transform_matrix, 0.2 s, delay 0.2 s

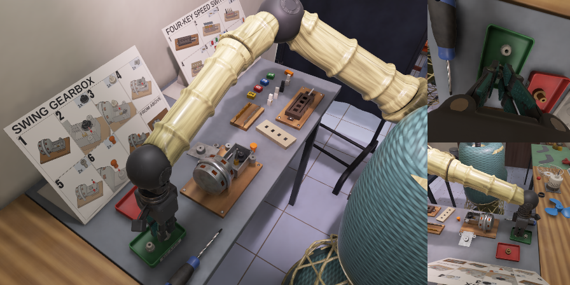R 532 377 39, 0 -1 -100, 100 -6 0, 11. Camera 190 639 761, 41 -56 -72, -81 -59 0
matrix: 0.061 0.998 -0.001 0.532 0.998 -0.061 -0.006 0.377 -0.006 -0.001 -1.000 0.039; gripper: 0.011

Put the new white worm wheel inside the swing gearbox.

matrix: 0.061 0.998 -0.001 0.531 0.998 -0.061 -0.005 0.368 -0.005 0.000 -1.000 0.092; gripper: 0.000
